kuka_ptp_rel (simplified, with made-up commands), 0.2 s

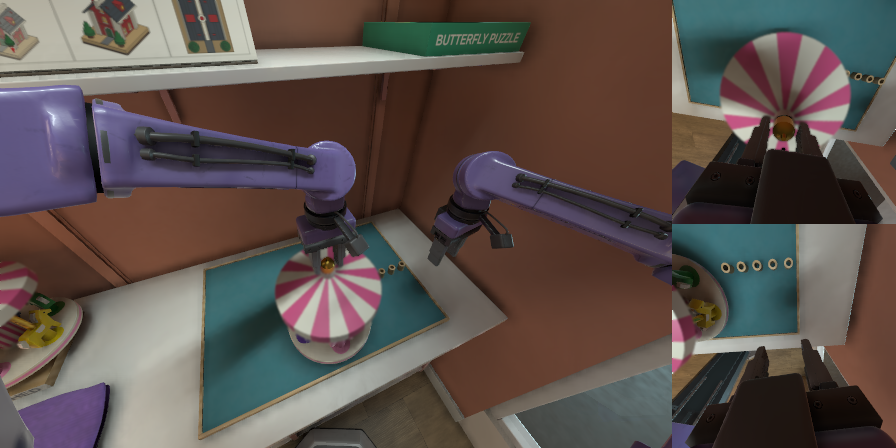R joints 124 55 68 106 -35 -110 52, 483 -245 1019, 0 0 -100, 50 -86 0, 48. L joints 157 6 43 102 1 -78 94, 422 25 1057, 0 0 -100, 40 -92 0, 39. Torso joints 705. Base. Camera 134 2 1427, 74 2 -67, 2 -100 0

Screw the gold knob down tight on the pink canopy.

R: PTP_REL {A1 0.03, A2 -0.07, A3 0.00, A4 -0.07, A5 0.08, A6 -0.05, A7 0.02}
L: PTP_REL {A1 2.23, A2 -2.57, A3 -2.38, A4 0.03, A5 3.61, A6 1.17, A7 9.45}
